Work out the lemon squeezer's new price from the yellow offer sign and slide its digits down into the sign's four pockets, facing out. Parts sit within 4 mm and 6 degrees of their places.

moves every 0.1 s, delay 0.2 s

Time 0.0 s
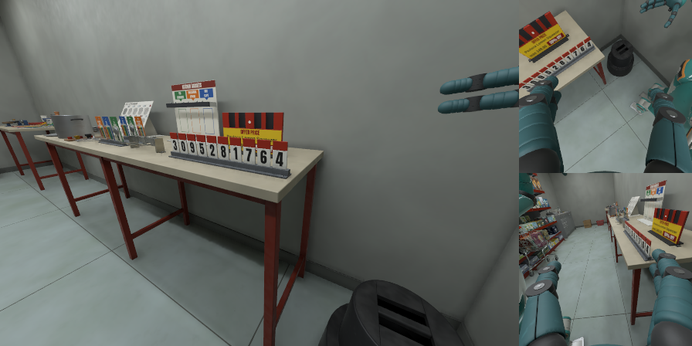C519 R552493294415514551552510585126t500425646i512574647m488574647e607533206 L442440302556577531536511407126t500575645i512426647m488426647e366454267 E520519

hold
R500496500e504494498 L500496499
R500487499501500500500e508481495 L499488498501500500500e503495508
R500477499e510469493 L499479497502500499500e504489511
R500472500501500499500e508464494 L500473497e503480507
R499472499501500499500e506464494 L500473498e502475502
R500502500500500500500 L500501499e500500499
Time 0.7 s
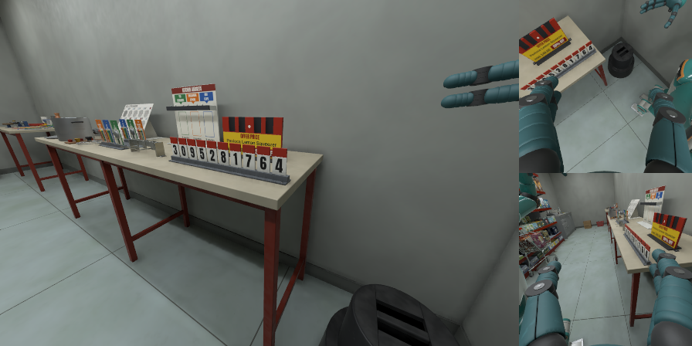C519 R549488292415513551552508585126t500425646i512574647m488574647e608526203 L440437300556576533536513408126t500575645i512426647m488426647e365454269 E520519

hold
R500496498 L499494493
hold
hold
hold
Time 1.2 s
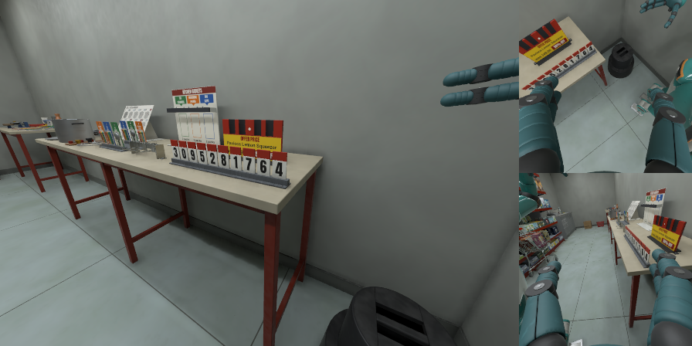C519 R546490288415513550552508585126t500425646i512574647m488574647e605528199 L437438295556576533537513408126t500575645i512426647m488426647e362455265 E520519

B502502501
B505505502
B510510503
B515515504
B520519505
B524522506
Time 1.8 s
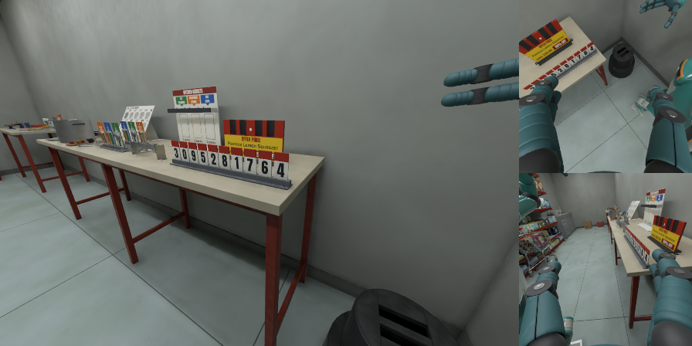C519 R549491294415513551552507585126t500425646i512574647m488574647e606530207 L439440301556576533536513408126t500575645i512426647m488426647e363457273 E520519

B527526507
B530530507
B532532508
B535534509
B537536510
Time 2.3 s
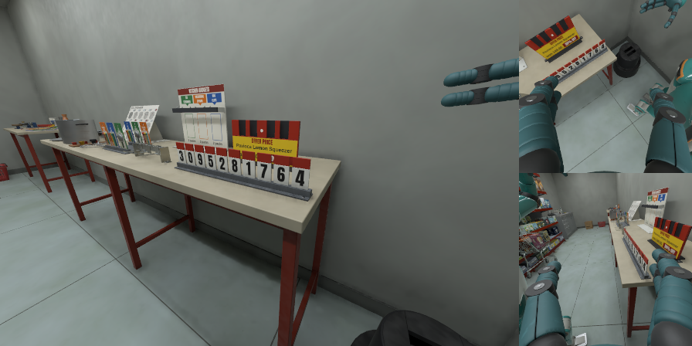C519 R548490298414513550551507586126t500425646i512574647m488574647e606528212 L438439304556576533537513408126t500575645i512426647m488426647e362456275 E520519

B538537510
B538538510
B539538510
B538537510
B537536510
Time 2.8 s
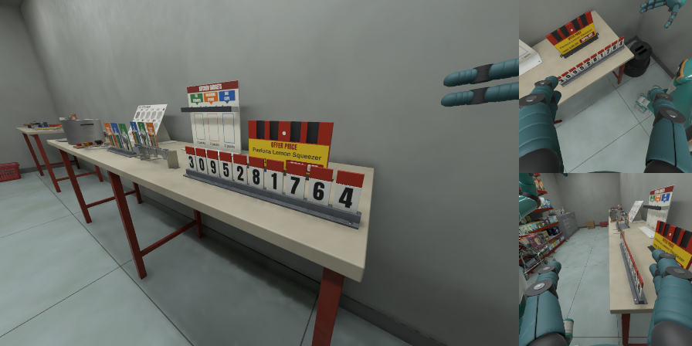C519 R553490298415513550551508585126t500425646i512574647m488574647e611528213 L443438305556576533537513408126t500575645i512426647m488426647e367455276 E520519

B536535509
B534534508
B531531508
B528527508
B525524507
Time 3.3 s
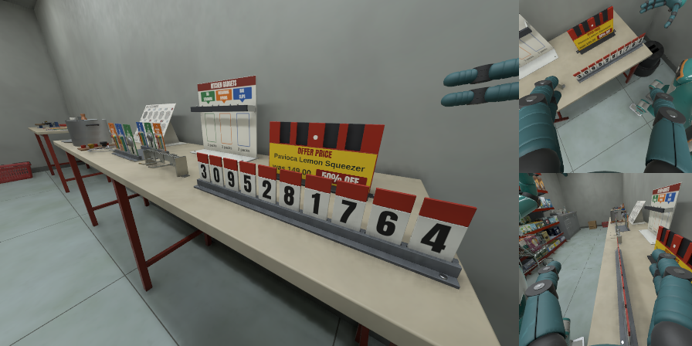C519 R548488299415513552553508585126t500425646i512574647m488574647e605526212 L438437308557576532536513407126t500575645i512426647m488426647e362454279 E520519

B521521505
B517516504
B513512503
B508508502
hold
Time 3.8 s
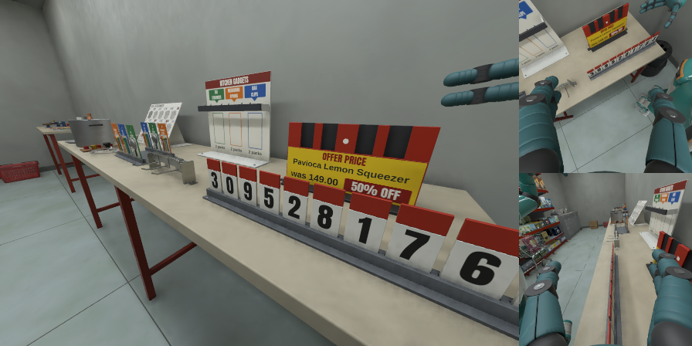C519 R550491294415513551552508585126t500425646i512574647m488574647e608529205 L440440302556576532536512408126t500575645i512426647m488426647e365457272 E520519

hold
hold
hold
hold
hold
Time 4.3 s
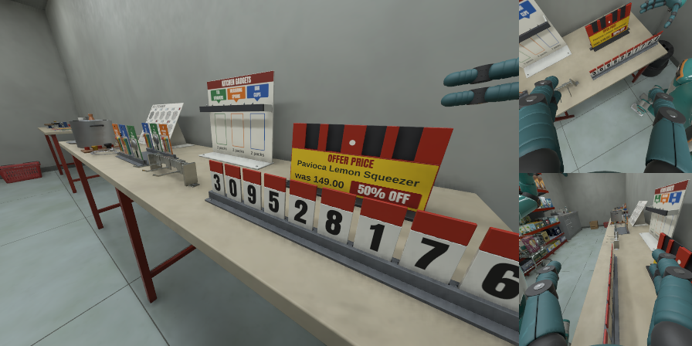C519 R551490290415513551552507585126t500425646i512574647m488574647e609528201 L441438298556576532536513408126t500575645i512426647m488426647e366455268 E520519

hold
hold
E493501
E471505
E441510
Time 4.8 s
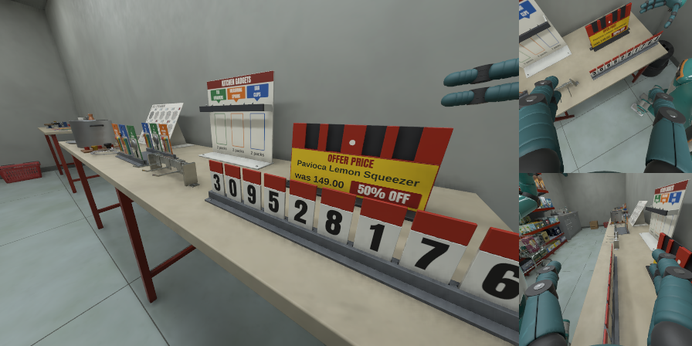C519 R551490290415513551552508585126t500425646i512574647m488574647e609528201 L441438298556576532536513408126t500575645i512426647m488426647e366455268 E520519

E418513
E413514
E432511
hold
hold
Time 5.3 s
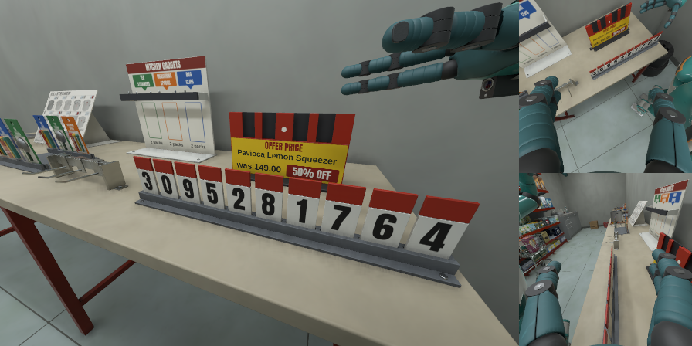C522 R524492301404513524525508597126t500425646i512574647m488574647e606530233 L417440276544576548562513422126t500575645i512426647m488426647e355458225 E499522

hold
hold
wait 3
R500496500e503494500 L500496499
R500486499501500500500e507482499 L500488497501500500500e500494506
R500477498502500500500e508471497 L501479496502500500500e500487508
